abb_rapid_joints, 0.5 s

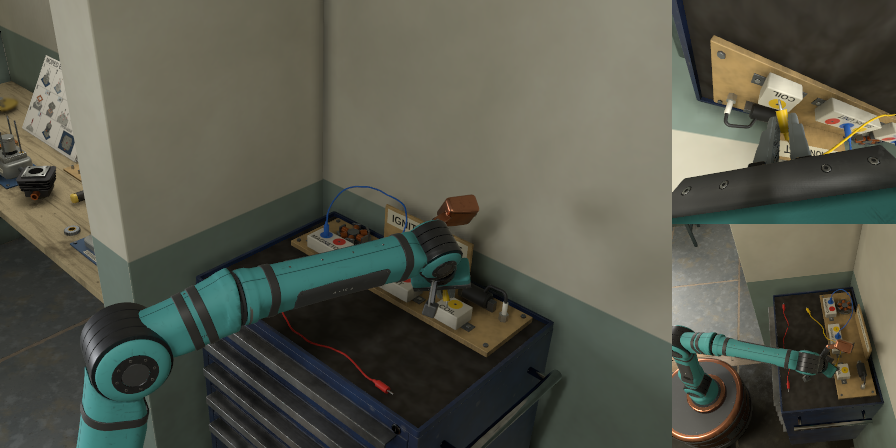R joints 20 9 82 26 62 -66, 833 -193 113, 56 20 -80, -56 80 -19, 13. Camera -224 -867 991, 63 59 -50, 69 -73 1
MoveAbsJ [20.1,8.9,82.0,25.5,61.8,-65.5], vmax, fine, tool0;
g_MoveTo 12.5;

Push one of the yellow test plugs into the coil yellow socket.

MoveAbsJ [20.4,8.5,86.3,40.9,46.3,-59.1], vmax, fine, tool0;
g_MoveTo 0.0;
